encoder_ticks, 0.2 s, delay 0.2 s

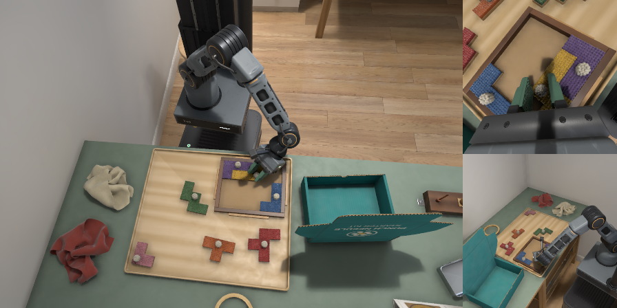R joints -58 31 104 -52 65 -51, 406 303 48, 57 -45 -69, -62 -78 0, 29. Torso joints 373. Base. Camera 806 371 1066, -41 -15 -90, -23 97 -6
1384,2398,3229,1451,2789,1463,29,373,0,0,2048

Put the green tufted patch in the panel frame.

1390,2357,3224,1464,2814,1421,40,373,0,0,2048
